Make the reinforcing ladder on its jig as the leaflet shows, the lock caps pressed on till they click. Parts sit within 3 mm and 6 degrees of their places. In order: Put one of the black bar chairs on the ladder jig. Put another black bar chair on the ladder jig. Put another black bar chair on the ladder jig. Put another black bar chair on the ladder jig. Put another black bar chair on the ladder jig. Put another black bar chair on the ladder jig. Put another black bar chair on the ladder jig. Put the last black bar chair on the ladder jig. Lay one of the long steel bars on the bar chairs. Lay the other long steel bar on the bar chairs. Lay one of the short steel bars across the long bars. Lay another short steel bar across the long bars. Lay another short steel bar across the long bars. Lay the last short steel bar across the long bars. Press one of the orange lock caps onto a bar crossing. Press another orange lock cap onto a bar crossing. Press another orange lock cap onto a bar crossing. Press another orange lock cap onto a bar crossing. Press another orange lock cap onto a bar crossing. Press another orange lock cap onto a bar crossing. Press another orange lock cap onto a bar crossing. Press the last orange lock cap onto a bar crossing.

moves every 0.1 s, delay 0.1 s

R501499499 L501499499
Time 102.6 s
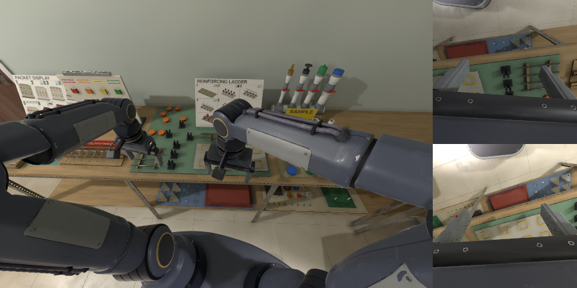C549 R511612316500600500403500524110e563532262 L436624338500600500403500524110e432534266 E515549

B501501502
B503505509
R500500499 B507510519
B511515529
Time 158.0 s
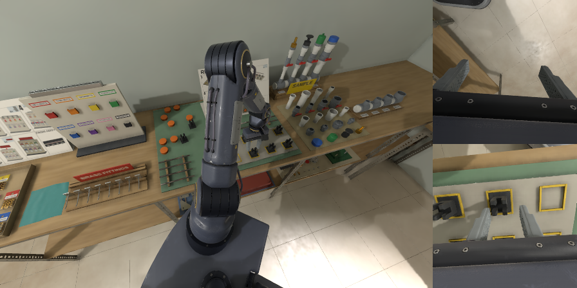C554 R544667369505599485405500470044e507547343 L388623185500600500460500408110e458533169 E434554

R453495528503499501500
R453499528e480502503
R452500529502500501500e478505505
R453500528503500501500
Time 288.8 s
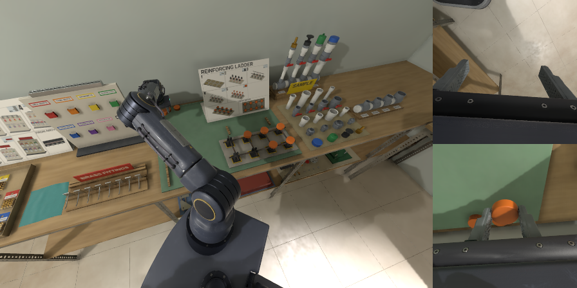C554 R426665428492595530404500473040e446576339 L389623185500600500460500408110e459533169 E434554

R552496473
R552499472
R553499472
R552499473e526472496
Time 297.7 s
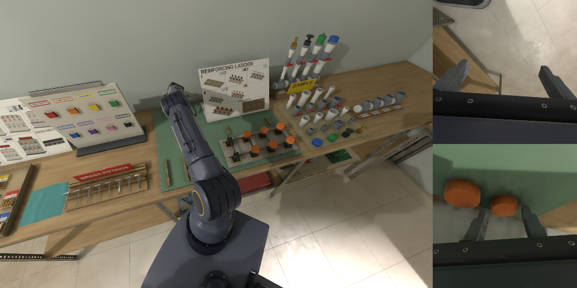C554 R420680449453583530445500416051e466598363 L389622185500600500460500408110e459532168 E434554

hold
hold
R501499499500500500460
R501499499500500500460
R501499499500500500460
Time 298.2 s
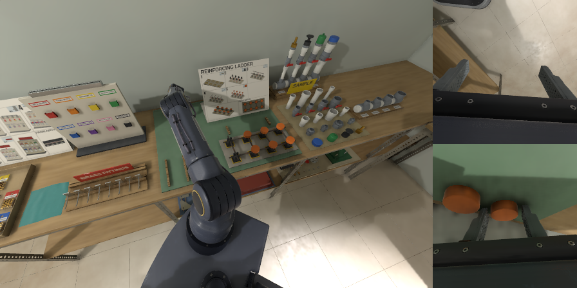C554 R420682449453583530445500416051e466599363 L389622185500600500460500408110e459533168 E434554

hold
R501498499500500500460
R501498500500500500490
R501496500500500500490
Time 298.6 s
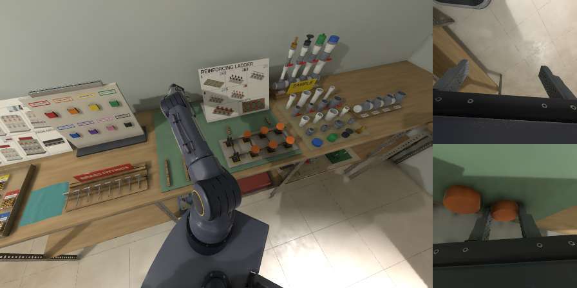C554 R420681449453583530445500416040e466599363 L389622185500600500460500408110e459533168 E434554

R501483499500500500490
R503468497
R512458491
R523458483
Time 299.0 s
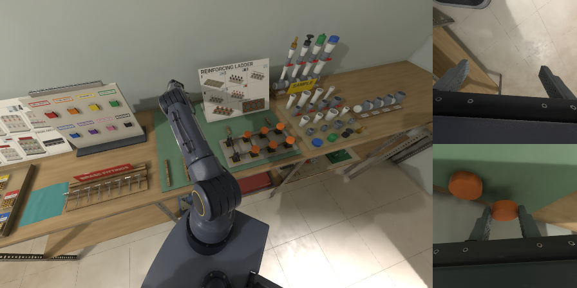C554 R422671448453583531445500416040e467589361 L389622185500600500460500408110e459533168 E434554

R534470475
R541484470
R545494467e524461488
R547498466e526467489
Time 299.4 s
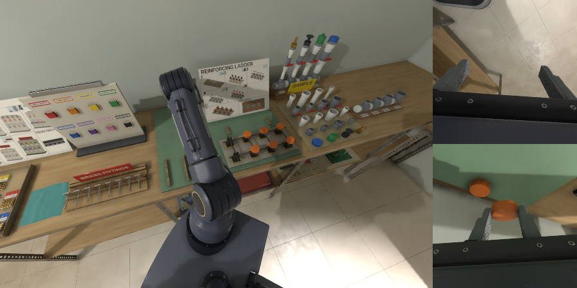C554 R438663437453583531445500416040e476569356 L389622185500600500460500408110e459533169 E434554

R547500466e529471490
R547499467e531475490
R547499467e530478489
R546500467e529481489
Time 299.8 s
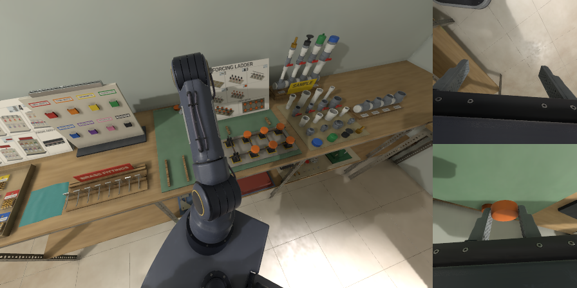C554 R457662424453583531445500416040e488558351 L388622185500600500460500408110e458533169 E434554

R547500467e528482489
R546499467
R546499467
R547499466
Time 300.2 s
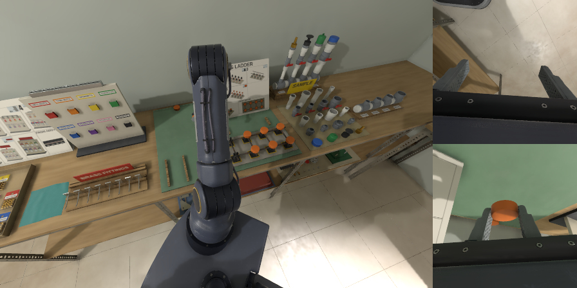C554 R476663411453583531445500416040e500551347 L388623185500600500460500408110e458533169 E434554

R548500467
R547500467
R547500467
R547501466
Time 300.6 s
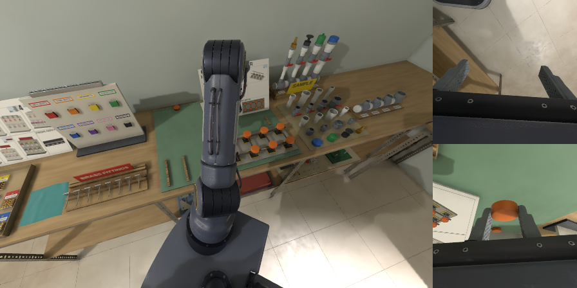C554 R496663398453583531445500416040e508547342 L388623185500600500460500408110e458533169 E434554

R547503467
R544505468
R539506473
R530506479
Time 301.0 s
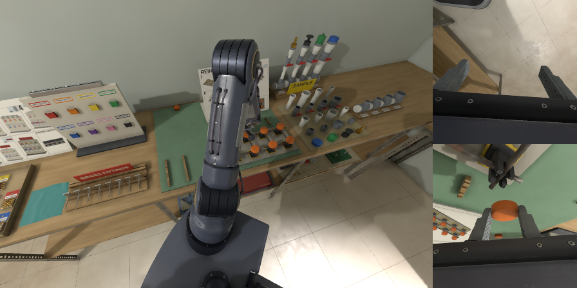C554 R514664386453583531445500416040e514547342 L388623185500600500460500408110e458533169 E434554

R516504488
R506501495
hold
hold
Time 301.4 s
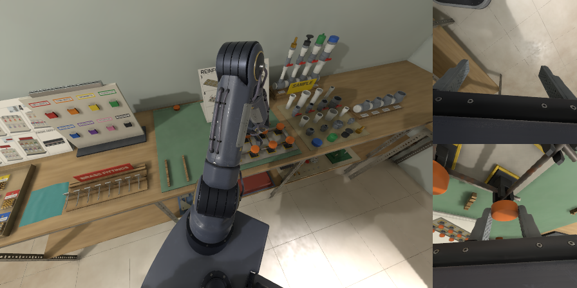C554 R518666383453583530445500416040e516548342 L388623185500600500460500408110e458533169 E434554

R500503500500500499500
R501507500499500498500
R501508499
R501507499
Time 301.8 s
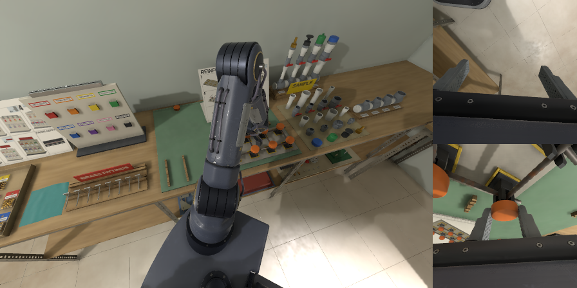C554 R518668383455584529446500416040e515549344 L388623185500600500460500408110e458533169 E434554

R500507499
R500507500
R500505499
R500505499
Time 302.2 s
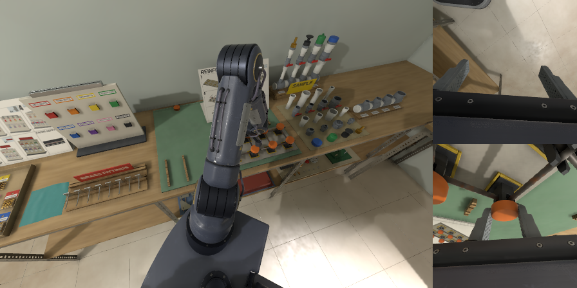C554 R518669383454584530445500416040e516551346 L388623185500600500460500408110e458533169 E434554

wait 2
R500502499
R500500499499500499518
R500499499
hold
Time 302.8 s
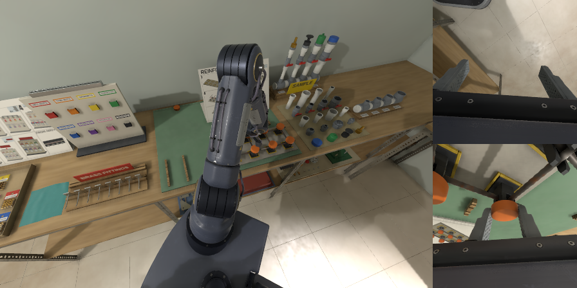C554 R518669383454584530445500416040e516550345 L388623185500600500460500408110e458533169 E434554

hold
R500499499500500500500
hold
R499499502
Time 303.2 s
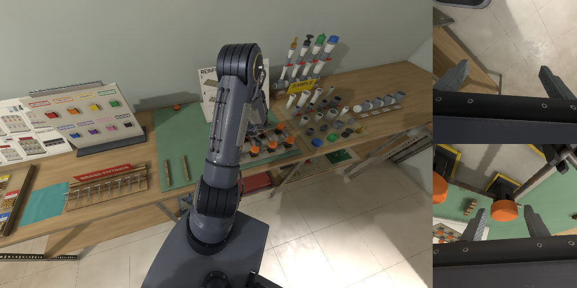C554 R518669383455584530445500416058e516550345 L388623185500600500460500408110e458533169 E434554

R489494510500501500500
R476490521500502500500
R465487530500504500500
R459489535500505500500
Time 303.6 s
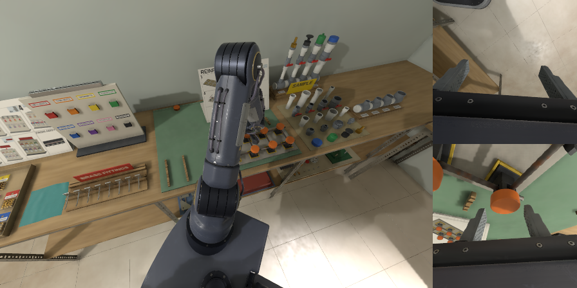C554 R512667388455584530444500417058e512548343 L388623185500600500460500408110e458533169 E434554

R456492538501505500500
R456496539501505500500e480504507
R457498538501505501500
R456499539500505501500
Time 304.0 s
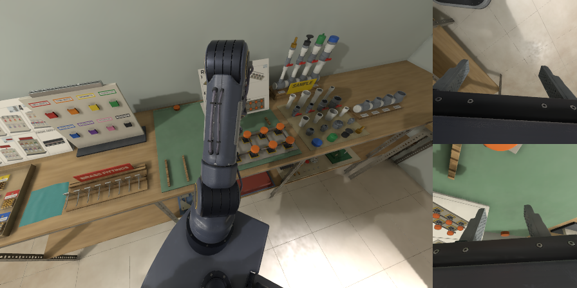C554 R494664404457584534438500422058e504549345 L388623185500600500460500408110e458533169 E434554

R457499538500505500500
R456499539501506500500
R456499538501506500500
R456499539501505500500
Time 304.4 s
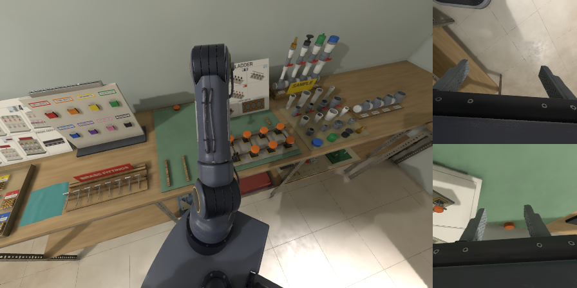C554 R475664420460584537432500427058e494555350 L388623185500600500460500408110e458533169 E434554

R458499538501505500500
R458499538501506501500e462524510
R458501538501506501500
R457503538501505500500
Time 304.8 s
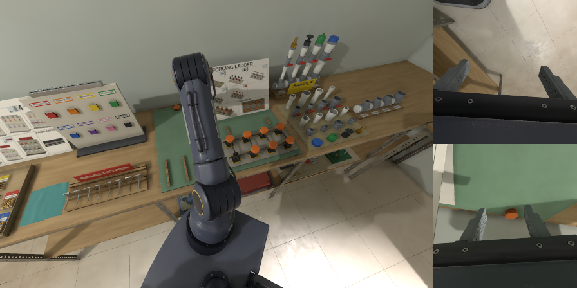C554 R457664436462583541427500432058e479565354 L388623185500600500460500408110e458533169 E434554

R459509537500505500500
R460513536501505501500
R467516529501505501500
R475515522501504500500
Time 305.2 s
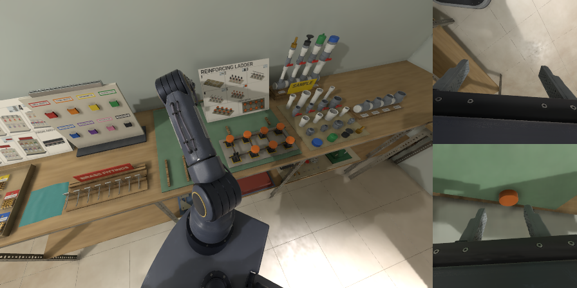C554 R439669451465583543422500437058e467582359 L388623185500600500460500408110e459533168 E434554

R488509512
hold
hold
R501499499
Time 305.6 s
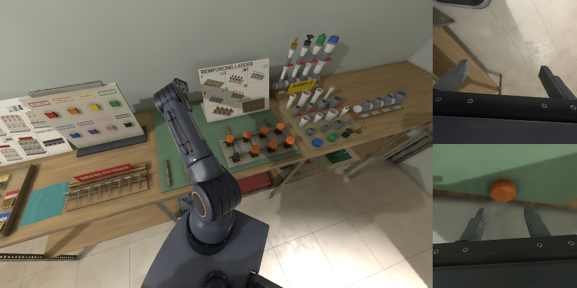C554 R434672455467583544421501439058e464588360 L389623185500600500460500408110e459533168 E434554

hold
R501500499
R501506499
R501513499
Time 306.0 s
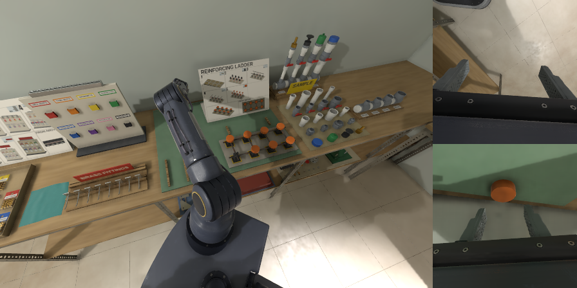C554 R434673455466583545421501439058e465589360 L389623185500600500460500408110e459533169 E434554

R501518499500500501500
R502516499
R501513499
R500509499
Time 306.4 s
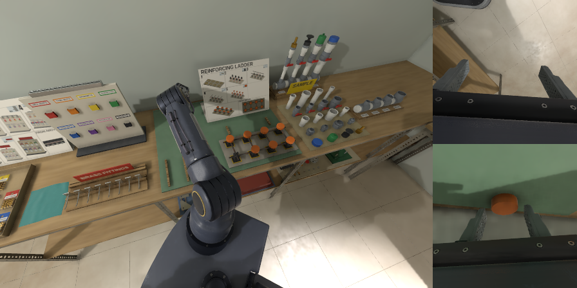C554 R434680455466583544421500439058e465593361 L389623185500600500460500408110e459533168 E434554

R501504499
hold
hold
R500499499500500500460
R500499499500500500460
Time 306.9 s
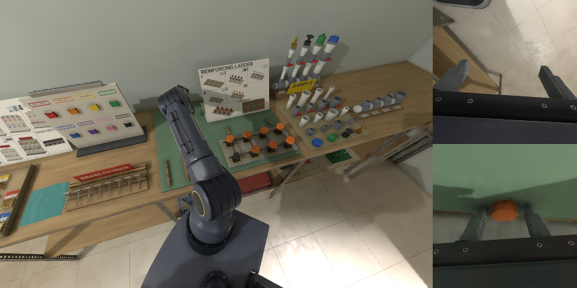C554 R435682455466583544421500439058e465594362 L389623185500600500460500408110e459533169 E434554

R500499499500500500460
hold
hold
R501499499500500500460
R501496499500500500490
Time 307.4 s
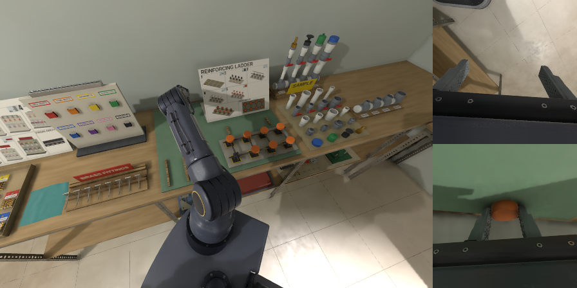C554 R434682455466583544421500439041e465594362 L389623185500600500460500408110e459533168 E434554

R502482499500500500490
R503466497500500500490e497478492
R511457488
R519458478
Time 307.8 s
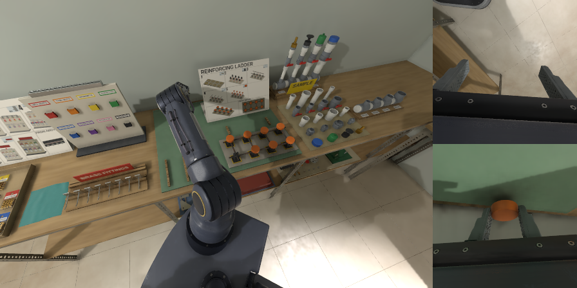C554 R435673454466583544421500439040e465584359 L389622185500600500460500408110e459533168 E434554

R530470468
R536485461
R540495457
R540499456e532465487
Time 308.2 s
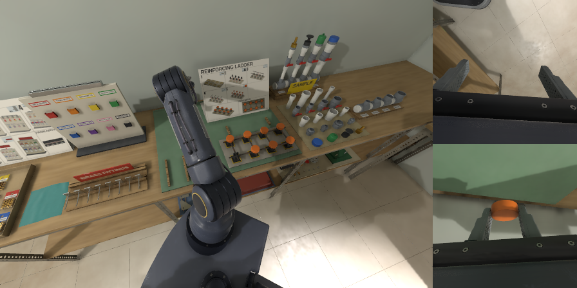C554 R448663441466583545420500439040e475564352 L389623185500600500460500408110e459533169 E434554

R540500455
R539500456
R540500457
R541500457
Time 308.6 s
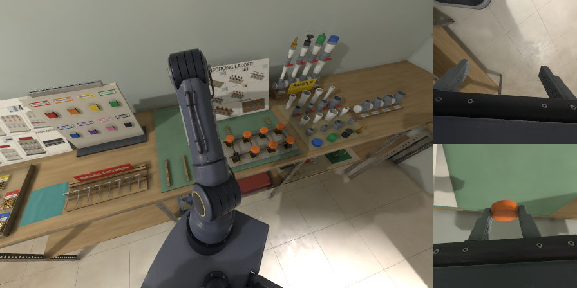C554 R464663424466583545420500439040e491553347 L388623185500600500460500408110e458533169 E434554

R541499456
R539499457e528484483
R540500456
R540500456
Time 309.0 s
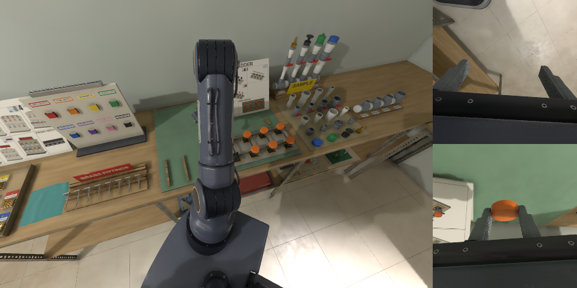C554 R481662407466583545420500440040e504545340 L388623185500600500460500408110e458533169 E434554

R540500457
R539500458
R540500457
R539500457
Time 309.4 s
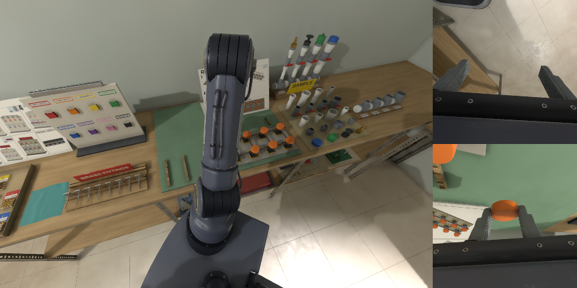C554 R497662389466583545420500439040e510541334 L388623185500600500460500408110e458533169 E434554

R539500458
R540501457
R539501458
R538502459
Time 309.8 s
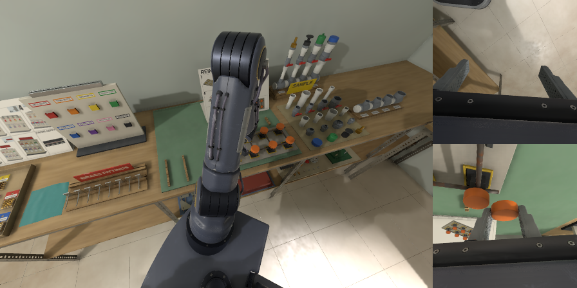C554 R514663372466583545420500439040e514540331 L388623185500600500460500408110e458533169 E434554

R532506466
R523510476
R512508487
R504503496
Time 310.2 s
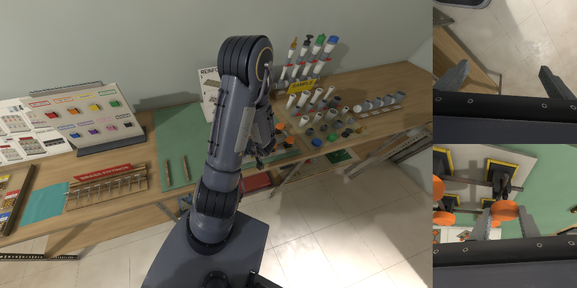C554 R525665360466583544420500439040e518544336 L388623185500600500460500408110e458533169 E434554

hold
hold
R501503499499500499500
R501506499
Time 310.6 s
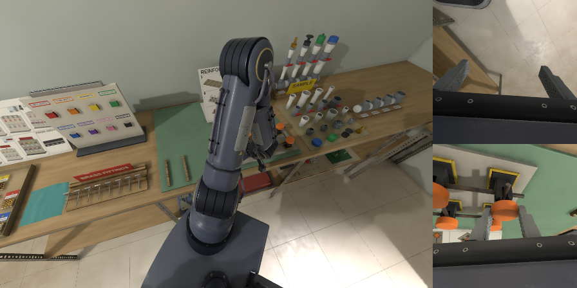C554 R526666359466583544420500439040e518544337 L388623185500600500460500408110e458533169 E434554

R501508500499500499500
R500507500
R500507500
R500507499
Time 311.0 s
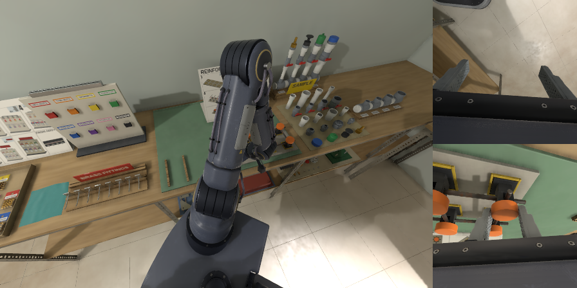C554 R526669359467584543421500439040e518547340 L388623185500600500460500408110e458533169 E434554

hold
R501505498
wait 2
R500502498
R500500498499500499518
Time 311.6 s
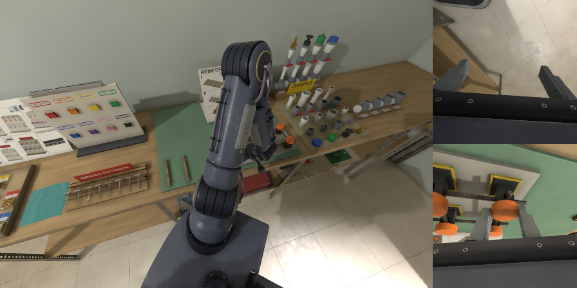C554 R526669360467583544421500439040e519547341 L388623185500600500460500408110e458533169 E434554

R500499498
hold
R500499499499500500500
hold
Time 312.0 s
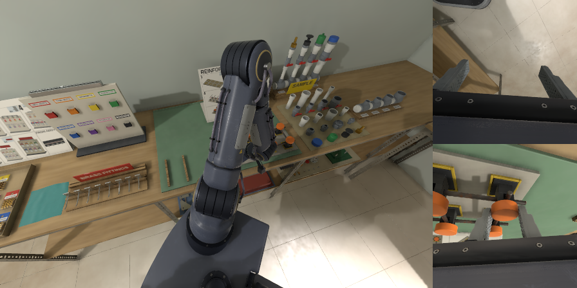C554 R526669359467584544420501439046e518547340 L388622185500600500460500408110e458533169 E434554

hold
R501498500
R505485500498502499500
R508470500496503498500
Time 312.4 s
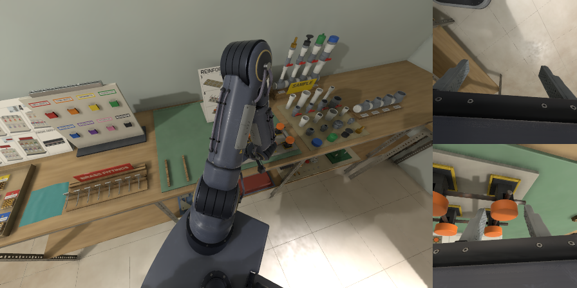C554 R526668359467584543420500439058e518545337 L388623185500600500460500408110e458533169 E434554

R511456499494505497500
R513451499492506497500
R516448500491508496500
R516448501491508495540e489484434
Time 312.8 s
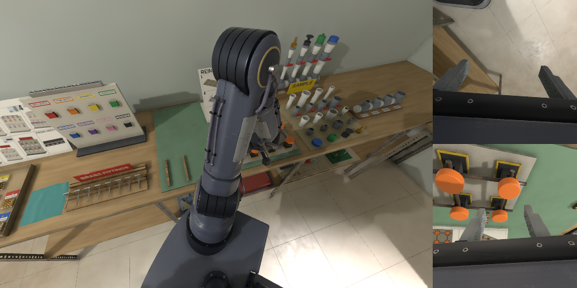C554 R531651359474589538416498446058e514531308 L388623185500600500460500408110e458533169 E434554

R518446501491508495540
R519447499490508495540
R526451500490508495540
R534459501490508495530
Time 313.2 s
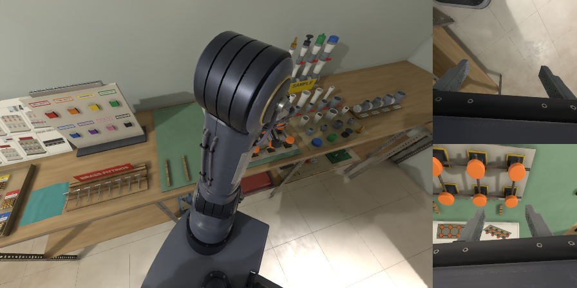C554 R538628360485595529410499456077e508528292 L388623185500600500460500408110e458533169 E434554

R544479503491508496500
R551498504491508497500
R548508504492507497500
R538509503494505497500
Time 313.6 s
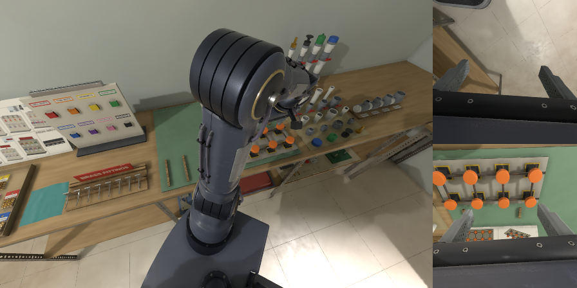C554 R557621361493598518406499466100e511530304 L388623185500600500460500408110e458533169 E434554

R523505501496503498500
hold
hold
hold
